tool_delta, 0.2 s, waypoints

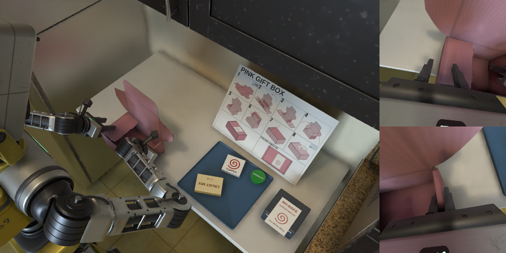R -138 1071 661, 38 83 41, 74 0 -67, 9. L -333 1003 758, 47 69 54, 74 1 -67, 46. Base. Camera 1904, 0 80 60, 100 0 0

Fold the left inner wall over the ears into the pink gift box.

R499497499502503498491 L496503545500486498501 B500500500
